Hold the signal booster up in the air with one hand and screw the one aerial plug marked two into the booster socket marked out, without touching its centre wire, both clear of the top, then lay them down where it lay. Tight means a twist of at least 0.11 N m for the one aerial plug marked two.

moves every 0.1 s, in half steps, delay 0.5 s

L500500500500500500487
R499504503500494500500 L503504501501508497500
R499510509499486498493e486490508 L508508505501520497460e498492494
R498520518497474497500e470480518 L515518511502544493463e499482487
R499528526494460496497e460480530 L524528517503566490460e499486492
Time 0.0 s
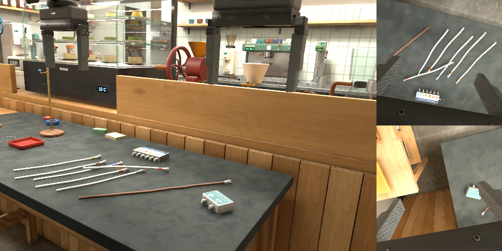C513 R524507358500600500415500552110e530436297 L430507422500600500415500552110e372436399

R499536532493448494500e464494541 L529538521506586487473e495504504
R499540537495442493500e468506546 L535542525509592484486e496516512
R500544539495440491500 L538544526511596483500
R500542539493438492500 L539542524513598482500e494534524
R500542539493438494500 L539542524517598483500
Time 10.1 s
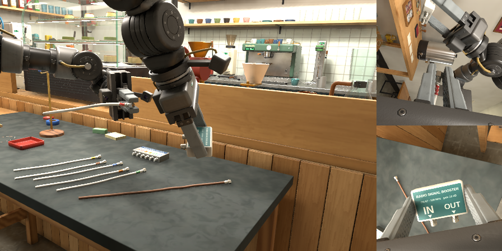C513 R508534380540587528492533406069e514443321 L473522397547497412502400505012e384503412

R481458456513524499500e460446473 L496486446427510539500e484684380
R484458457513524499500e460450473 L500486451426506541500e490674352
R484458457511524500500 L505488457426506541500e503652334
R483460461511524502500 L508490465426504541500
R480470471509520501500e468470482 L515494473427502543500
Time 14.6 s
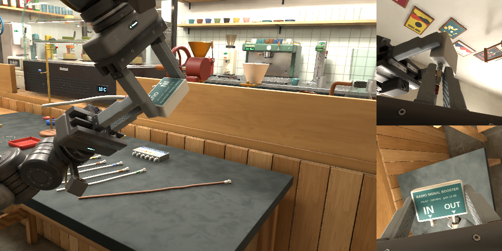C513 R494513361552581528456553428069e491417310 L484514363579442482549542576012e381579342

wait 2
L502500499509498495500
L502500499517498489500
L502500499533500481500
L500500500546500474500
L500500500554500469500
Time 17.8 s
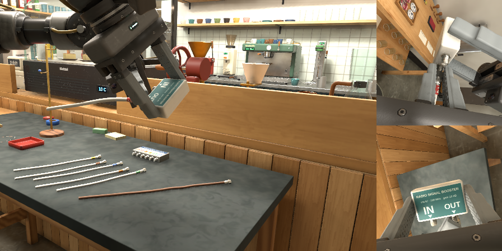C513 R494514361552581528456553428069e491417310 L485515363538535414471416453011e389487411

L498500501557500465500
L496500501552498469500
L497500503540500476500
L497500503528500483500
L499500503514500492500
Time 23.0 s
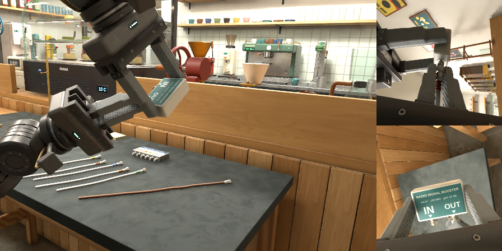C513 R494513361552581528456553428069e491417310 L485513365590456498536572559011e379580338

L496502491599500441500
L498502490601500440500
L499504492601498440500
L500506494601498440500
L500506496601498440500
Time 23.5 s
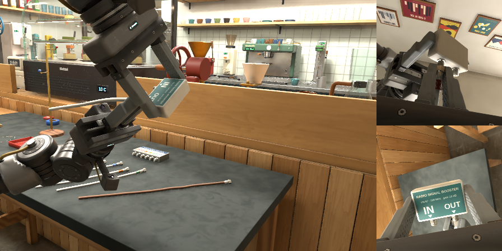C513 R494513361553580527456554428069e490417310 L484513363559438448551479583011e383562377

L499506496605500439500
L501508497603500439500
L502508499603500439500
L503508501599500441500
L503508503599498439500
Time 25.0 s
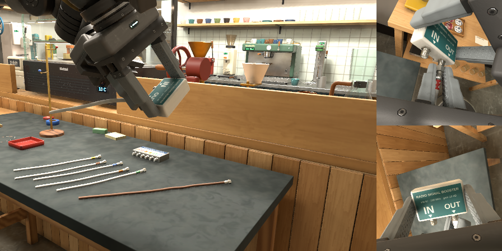C513 R494513361552581528456553428069e491417310 L484517363565563457448496415011e378466412

L501498497500500500510
hold
hold
hold
L498500501498500501500
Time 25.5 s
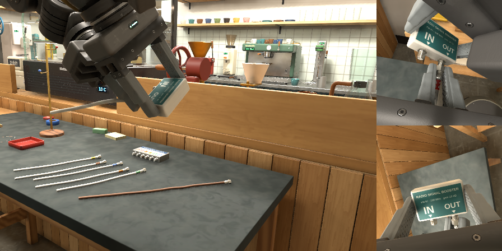C513 R494513361552581528456553428069e491417310 L484517364569563464448508415011e378466412

L497500499486500508500
L499500498470500518500
L499500496446500533500
L498500494425500546500
L496500495410500556500
L496498495401502559500
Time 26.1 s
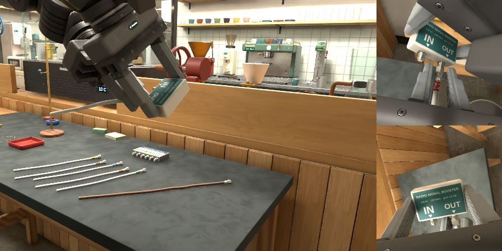C513 R494513361552581527456553428069e491417310 L484517363569563463448508415021e378466412

L498494494399502560500
L498494494399502562500
L498492494399500562500
L499492496399500562500
L499494498399500560500
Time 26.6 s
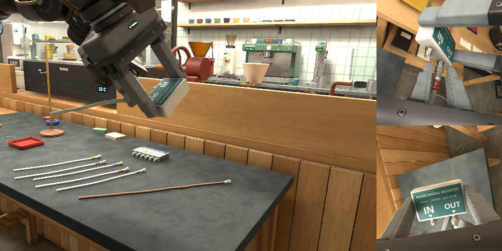C513 R494513361552581528456553428069e491417310 L483516363548553430457445429021e384480412

L499494498397500561500
L500494500397500561500
L500492500399500560500
L503492501399500560500
L503494503399500562500
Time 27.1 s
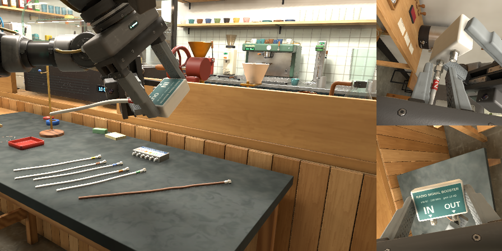C513 R494513361552581528456553428069e491417310 L483514362533500406501400500021e391512408

L504496505399500562500
L502498506398498563500e467630324
L503498507398498563500
L501498508399498560500
L501500508403498559500
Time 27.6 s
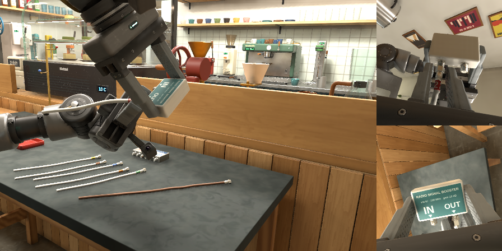C513 R494513362552581527456553428069e491417310 L484513362546451426541438567021e386548391

L502502506409498554500
L501502504428498542500
L501504502451500529479e505504474
L501502502476500516500
L501502502491500505500
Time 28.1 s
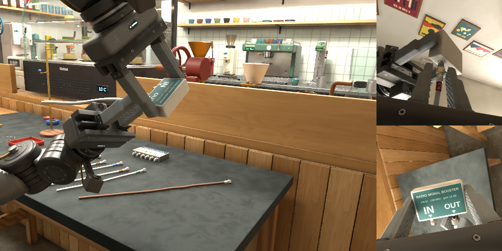C513 R494513361552581527456553428069e491417310 L485513364580443481548541577021e379579344

L500500500
hold
hold
hold
hold
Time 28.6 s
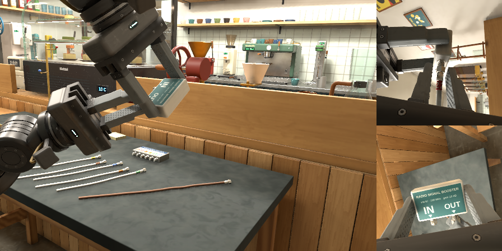C513 R494513361552581527456553428069e491417310 L485514365593464503530582549021e380580336

L500498500502500499500
L499498498514500492500
L499496498530500482500
L499496496554500467500
L499494496575500454500
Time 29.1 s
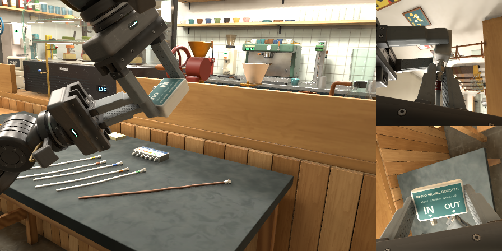C513 R494513361552581528456553428069e491417310 L485514365593464503530582549011e380580336

L498496494593500445500
L497496493597500441500
L496498491601500440500
L496498491601500440500
L496500491601500440500
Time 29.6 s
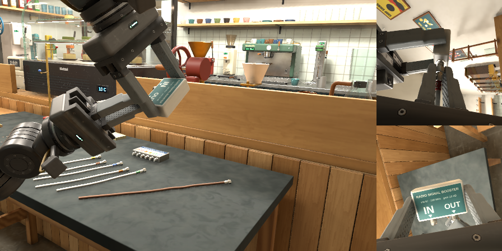C513 R494513361552581528456553428069e490417310 L485513364586450492542561567011e379579344

L496502491599500441500
L497502493601498440500
L498504494603498439500
L498506494601500440500
L500508496603500439500
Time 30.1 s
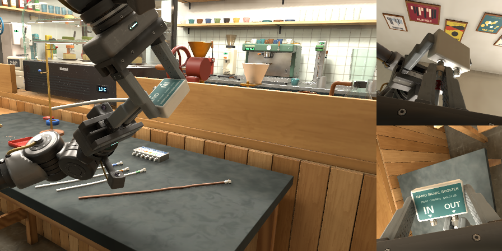C513 R494513361553580527456554428069e490417310 L484513363555439443550469581011e384559381

L501508497601500440500
L500508500601500440500
L500508500599500439500
L501506502599500439500
L503506503599500439500
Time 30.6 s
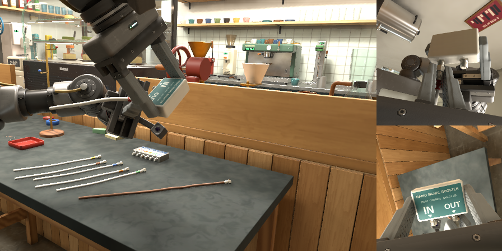C513 R494513361552581528456554428069e491417310 L483514362534483408513403522011e390515407

L504504505599500441500
L504502505596500442500
L504500505588500445500e466428496
L502498506567500457500
L501498504547500471500
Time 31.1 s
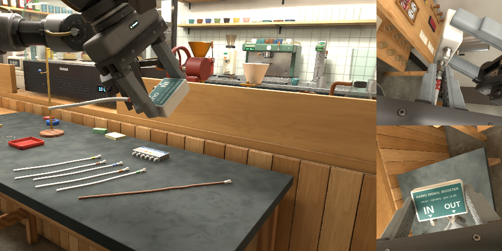C513 R494513361552581528456553428069e491417310 L483516362542542419464426443011e385481412

L501498502524500484500
hold
L502498499
hold
hold
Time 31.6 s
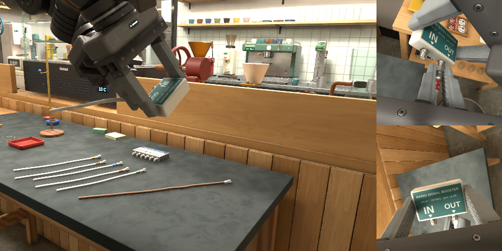C513 R494513361552581528456553428069e491417310 L484517363567563460448501415011e378465411

L499498498500500500510
hold
hold
hold
L500500500491500505500
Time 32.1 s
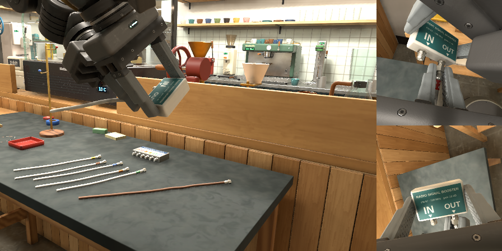C513 R494513361552581528456553428069e491417310 L484517364569562464448509415011e378465411

L500500500479500512500
L499502498459500526500
L499502496434500540500
L496500495415500552500
L496498495404500558500
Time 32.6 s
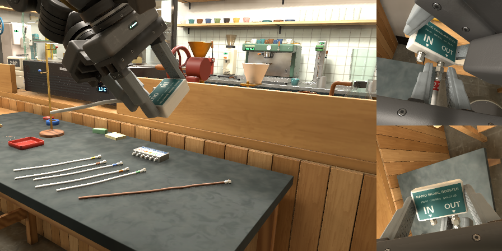C513 R494513361552581527456553428069e491417310 L484516363569562464448509415021e378464411

L496494495401502559500
L497494493399502562500
L498494494399502562500
L498492494399500562500
L499492496397500561500
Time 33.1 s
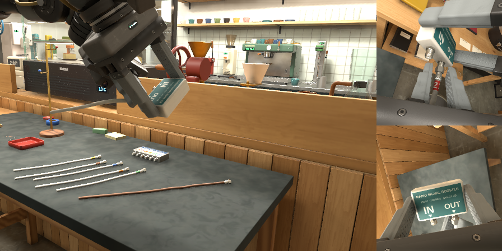C513 R494513361552581528456553428069e491417310 L484516363549552430457445429021e383477412

L499492498399500560500
L500494500399500560500
L500494500399500560500
L503494501397500561500
L503494501398500563500
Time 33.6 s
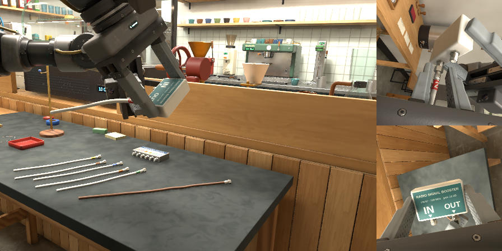C513 R494513361552581527456553428069e491417310 L483514362533500406501400500021e390508409

L504494505398500563500
L503496507401498561500e464642334
L503498507399498562500e469614328
L501498508399498560500e475584334
L503500507401498559500
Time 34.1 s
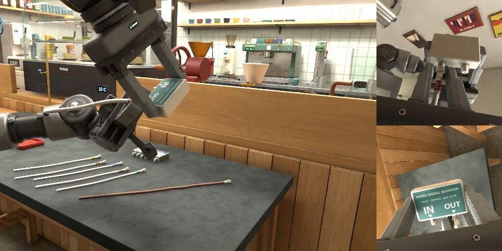C513 R494513361552581527456553428069e491417310 L484513362545450426542438567021e387543394

L502502506404498558500
L500502506418498548500
L499502503439498536500
L501502502464500522479
hold
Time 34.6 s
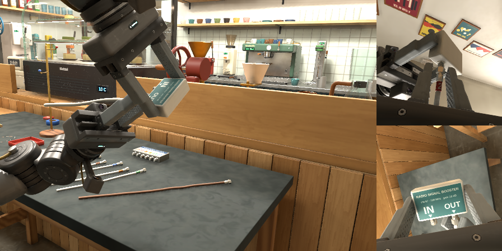C513 R494513361552581527456553428069e491417310 L485513364580443481548541577021e379578348

hold
hold
hold
L499498498500500500500
L499498498507500495500
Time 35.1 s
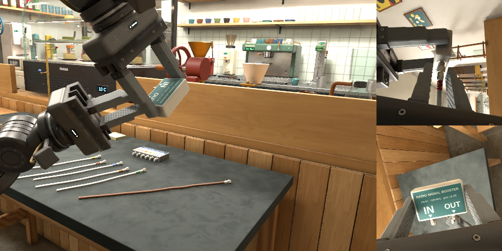C513 R494513361552581528456553428069e491417310 L485514365593464503530582549011e380580336

L499498498521500488500
L499496498542500475500
L499494496566500460500
L498494494585500448500
L497496493596500442500
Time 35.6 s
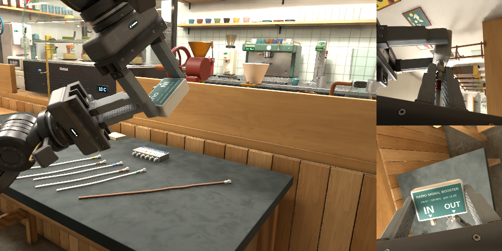C513 R494513361552581528456553428069e491417310 L485514365593463503531581550011e380580336

L497496493599500441500
L496498491601500440500
L496500491599500441500
L496500491601500440500
L497502493601500440500
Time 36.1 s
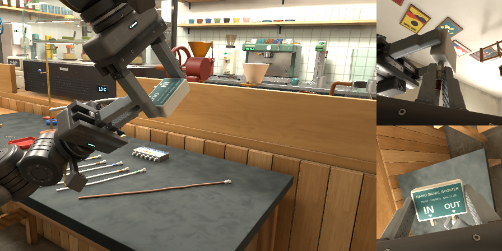C513 R494513361553580527456553428069e490417310 L484513364575439474551528581011e379576353

L497504493603500439500
L500506494601498440500
L500506494603498439500
L500506496601500440500
L499508498601500440500
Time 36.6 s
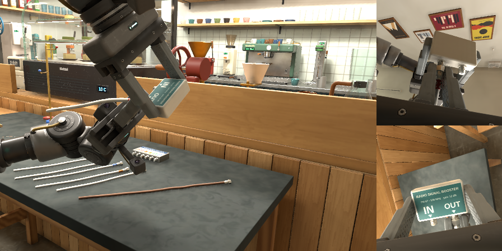C513 R494513361553580527456554428069e490417310 L483513362544452424540435565011e386546392

L500508500601500438500
L503508501599500439500
L503506503601500440500
L503506503599500441500
L504504505597500441500
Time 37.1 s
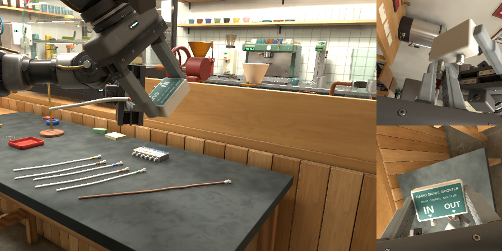C513 R494513361552581528456554428069e491417310 L483515362534509406493401488011e390502410

L504502505592500444500
L502500506578500451500
L501498504557500463500
L501498504535500478500
L503498501515502490500
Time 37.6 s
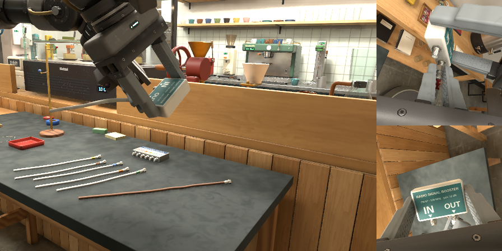C513 R494513361552581528456553428069e491417310 L484517362552557437453458423011e382473412

hold
L502498499500500500500
hold
hold
L499498498500500500510
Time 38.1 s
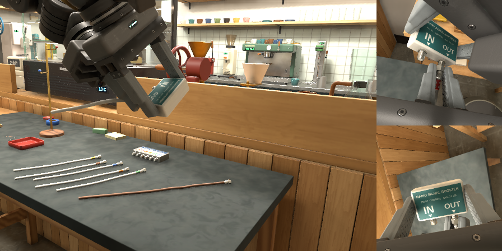C513 R494513361552581528456553428069e491417310 L484517363569562464448509415011e378465411

hold
hold
hold
L500500500496500501500
L499500498486500508500
L499500498470500518500
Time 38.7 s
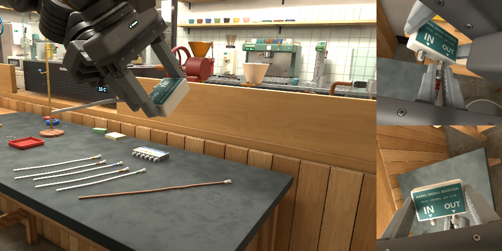C513 R494513361552581528456553428069e491417310 L484517363569562464448509415017e378465411

L499502496446500533500
L498500494423500546500
L496498495408500556500
L497496497403502561500
L496496495401502561500
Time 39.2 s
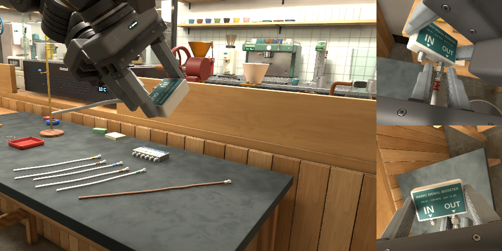C513 R494513361552581527456553428069e491417310 L484516363566562458448498415021e378467412

L497494493399500560500
L498494494399500560500
L499492496401500559500
L499492498399502560500
L499492498399500560500
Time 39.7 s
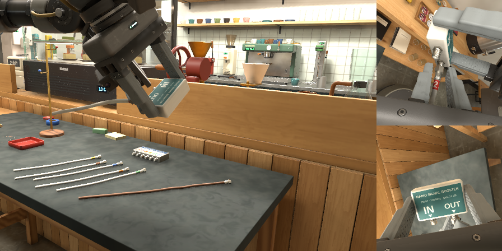C513 R494513361552581527456553428069e491417310 L484516362541540418467423446021e387485412

L502494499397500561500
L500494500399500560500
L501494502399500560500
L501494504399500562500
L504494505399500562500e463656336
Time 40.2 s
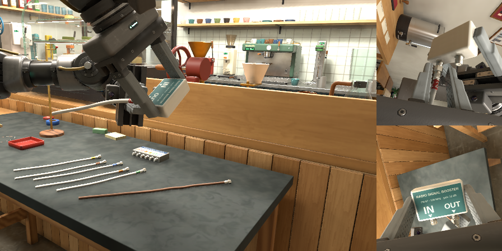C513 R494513361552581527456553428069e491417310 L484514362535481408516405525021e390520405

L505496507398498563500
L503498507398498563500
L501498508399498560500
L503500507403498559500
L502502506407498555500
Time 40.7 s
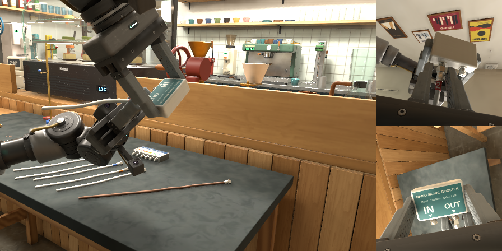C513 R494513361552581527456553428069e491417310 L484513362554442439550463579021e385556384

L500502504428498542500
L499502503451500529479
L501502502474500516500
hold
hold
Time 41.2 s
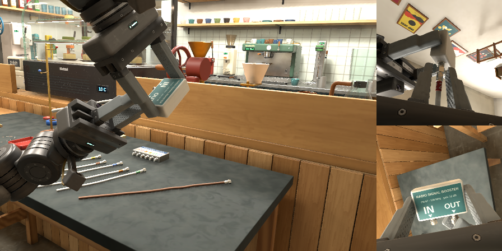C513 R494513361552581527456553428069e491417310 L485513364587452493541564565021e380579340

L499498498504500499500
L499498498514500492500
L499496498530500482500
L500496496556500466500
L498496494577500454500
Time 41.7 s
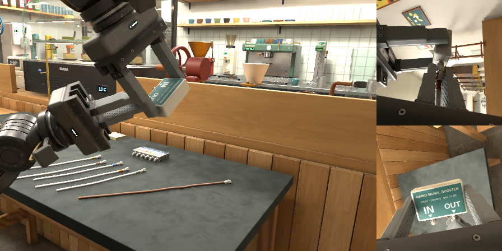C513 R494513361552581527456553427069e491417310 L485514365593464504530582548011e381580335

L497496493593500445500
L497496493598500443500
L497498493599500441500
L498500490599500441500
L498500490599500441500
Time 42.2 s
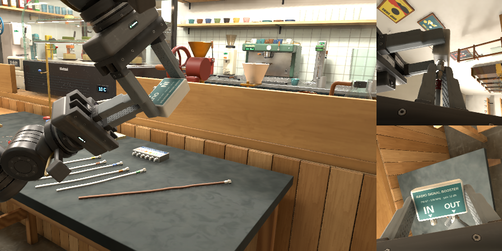C513 R494513361553581527456553428069e491417310 L485513364583446488545554572011e379579343

L496502491601500440500
L497502493603500439500
L498504494603498439500
L500506496601498440500
L500508496601498440500
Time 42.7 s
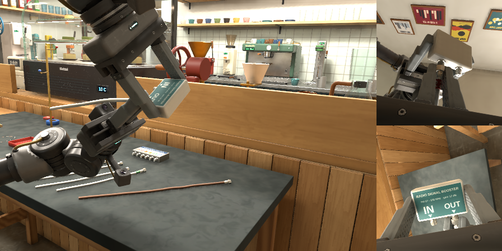C513 R495513361553580527456553428069e490417310 L484513362553441439548461579011e384559380

L501508497603500439500
L502508499603500439500
L503508501601500440500
L503506501601498440500
L503506503601498438500
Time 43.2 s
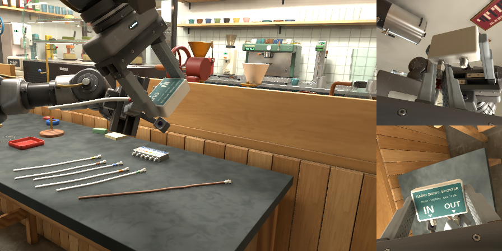C513 R495513361553580528456554428069e491417310 L483514362534488407508401515011e391515407

L504504505599500439500
L504502505595500440500
L502500506588500445500
L502498506569500457500
L503498503547500471500
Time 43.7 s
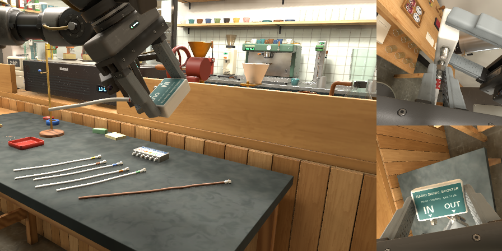C513 R494513361552581528456553428069e491417310 L484516362544547423461433437011e385481412

L503498501524500484500
hold
hold
hold
L501498497498500501510
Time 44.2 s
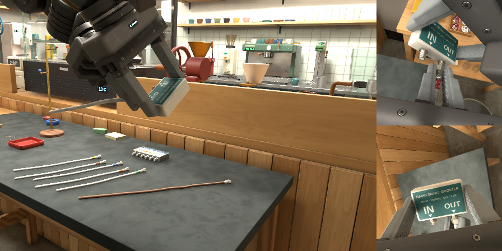C513 R494513361552581528456553428069e491417310 L484517363567563460448501415011e379467412

hold
L500498500
hold
hold
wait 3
L499500498493500505500
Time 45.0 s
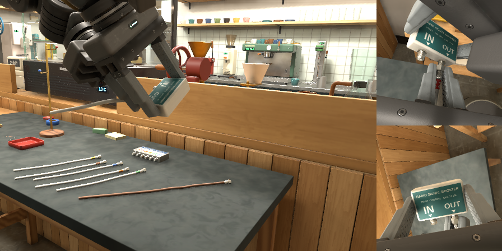C513 R494513361552581528456553428069e491417310 L484517363569563464448508415011e378466412

L499500498481500512500
L499500496458502525500
L499500496434500540500
L498500494415500552500
L498498494405500560500
L496496495401502561500
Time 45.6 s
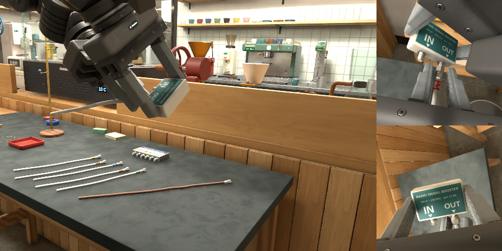C513 R494513361552581527456553428069e491417310 L484516363568563462448505415021e378466412

L498494494399502560500
L496494495401500559500
L499494496399500560500
L499492496399500562500
L499492498399500560500
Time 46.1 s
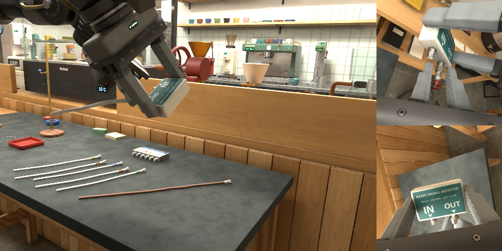C513 R494513361552581527456553428069e491417310 L484516362546549426460437434021e386482412

L499492498399502560500
L500494500397500561500
L503494501397500561500
L503494503399500562500
L503494503399500562500
